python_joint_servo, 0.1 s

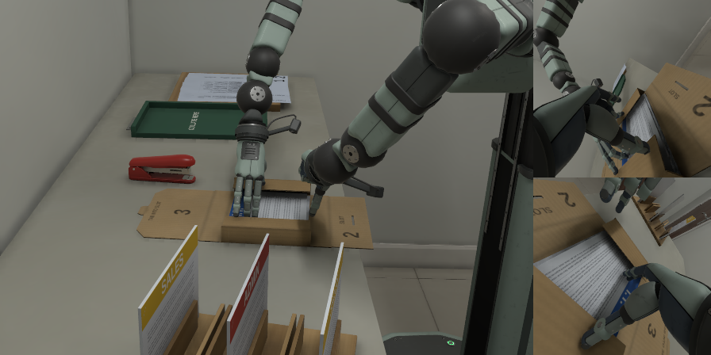R joints 101 -3 33 84 2 -9 -75, 467 57 27, 0 -10 -100, 15 98 -10, 81, tips 22 -27 95, 18 92 103, 4 94 104, -15 119 85. L joints 105 56 24 116 -13 -25 -133, 368 139 83, 16 -42 -89, 9 91 -41, 58, tips 13 8 104, 12 -87 104, 5 -37 63, -8 -33 55. Torso joints 726. Base. Camera 553 1270 579, -8 -92 -38, -100 8 3
right.servo_j([1.764, -0.045, 0.580, 1.461, 0.035, -0.163, -1.316])
right.gripper.move(0.081)
right.move_thumb(0.022, -0.027, 0.095)
right.move_index(0.018, 0.092, 0.103)
right.move_middle(0.004, 0.094, 0.104)
right.move_ring(-0.015, 0.119, 0.085)
left.servo_j([1.836, 0.986, 0.421, 2.019, -0.234, -0.431, -2.322])
left.gripper.move(0.058)
left.move_thumb(0.013, 0.008, 0.104)
left.move_index(0.012, -0.087, 0.104)
left.move_middle(0.005, -0.037, 0.063)
left.move_ring(-0.008, -0.033, 0.055)
torso.move(0.726)
base.move(0.000, 0.000, 0.000)

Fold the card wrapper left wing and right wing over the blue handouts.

right.servo_j([1.760, -0.045, 0.579, 1.456, 0.035, -0.165, -1.317])
right.gripper.move(0.080)
right.move_thumb(0.024, -0.029, 0.093)
right.move_index(0.018, 0.093, 0.102)
right.move_ring(-0.015, 0.120, 0.084)
left.servo_j([1.774, 1.028, 0.400, 2.172, -0.317, -0.191, -2.483])
left.gripper.move(0.060)
left.move_thumb(0.013, 0.010, 0.103)
left.move_index(0.012, -0.089, 0.104)
left.move_ring(-0.009, -0.034, 0.056)
